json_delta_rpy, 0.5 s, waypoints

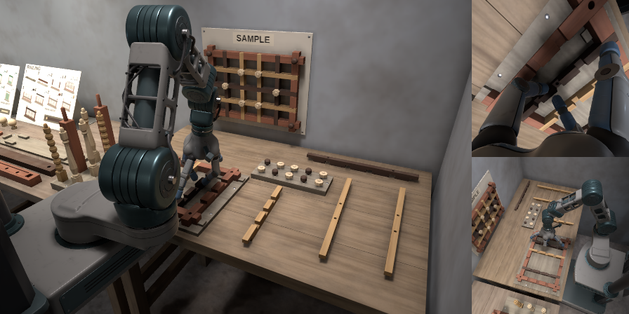R 411 -12 854, -3 13 -99, -11 99 13, 16, tips 0 -18 156, 114 0 147, 0 17 157, -118 0 143. Base. Camera -240 -612 1410, 71 51 -48, 56 -82 -3

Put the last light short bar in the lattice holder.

{"arm": {"position": {"x": 15.0, "y": -148.6, "z": 22.9}, "rotation": {"roll": -4.9, "pitch": -1.5, "yaw": 1.3}, "grip": 0.14, "thumb": {"thumb_x": 0.0, "thumb_y": -3.4, "thumb_z": 1.0}, "index": {"index_x": 10.4, "index_y": 0.0, "index_z": -8.8}, "middle": {"middle_x": 0.0, "middle_y": 3.5, "middle_z": 1.0}, "ring": {"ring_x": -5.4, "ring_y": 0.0, "ring_z": -4.0}}, "base": {"forward": 0.1, "left": 0.0, "turn_left": 0.0}}
